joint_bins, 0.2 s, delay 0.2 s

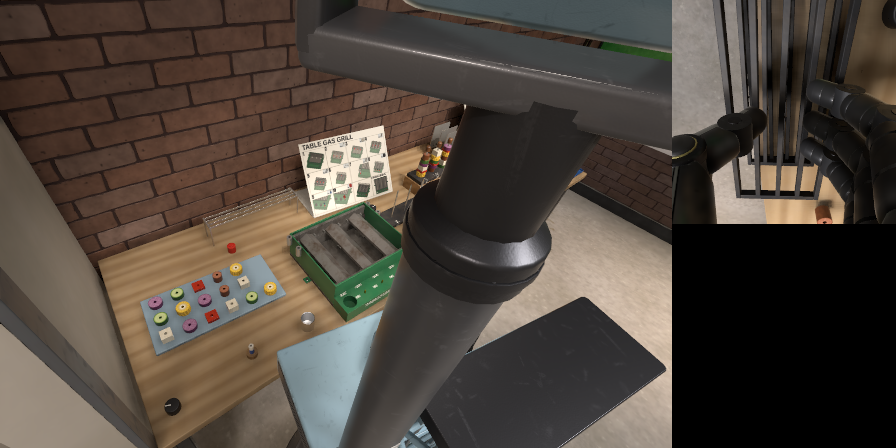R joints 50 47 -5 101 7 32 -65, 466 -543 98, 1 0 -100, 99 12 1, 32, tips 0 -28 175, 30 28 178, 0 28 178, -30 28 178. Torso joints 595. Base. Camera -126 310 947, 63 -37 -68, -43 -90 9

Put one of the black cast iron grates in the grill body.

117 117 123 139 132 129 148 29 128 128 128 128 128 128 128 128 128 128 128 128 128 128 128 128
